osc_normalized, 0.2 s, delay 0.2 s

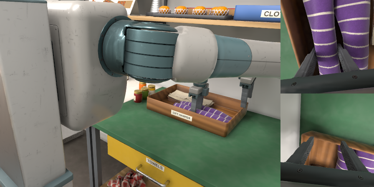R 819 -300 127, 31 1 -95, -95 0 -31, 76. L 681 -106 29, 0 0 -100, 100 0 0, 53. Base. Camera -286 -502 529, 73 58 -36, 63 -78 3

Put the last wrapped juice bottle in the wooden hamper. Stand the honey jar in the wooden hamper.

[0.000, 0.000, 0.000, 0.000, 0.000, 0.000, -0.19, 0.002, 0.000, -0.005, 0.000, 0.000, 0.000, 0.29, 0.000, 0.000, 0.000]
